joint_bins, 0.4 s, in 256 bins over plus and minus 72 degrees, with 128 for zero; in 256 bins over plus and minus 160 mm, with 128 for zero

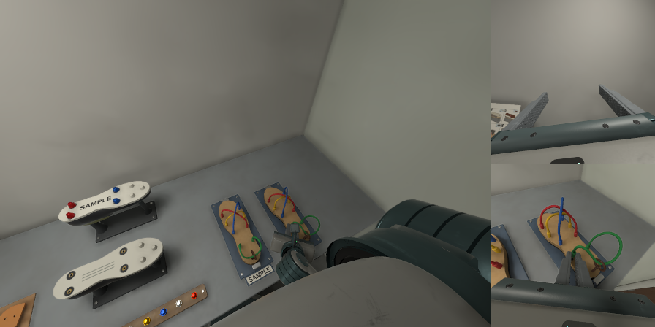R joints -36 11 -17 137 -43 -79 64, 301 -327 883, 52 -51 -68, -70 -72 0, 10. L joints -28 43 67 144 -107 52 23, 429 512 1355, 99 -9 -7, -7 -96 28, 128. Torso joints 878. Base. Head -27 49. Camera 120 -33 1601, 59 -30 -75, -45 -89 0

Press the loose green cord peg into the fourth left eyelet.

127 128 128 126 127 130 130 0 128 128 128 128 128 128 128 255 128 128 128 128 128 128
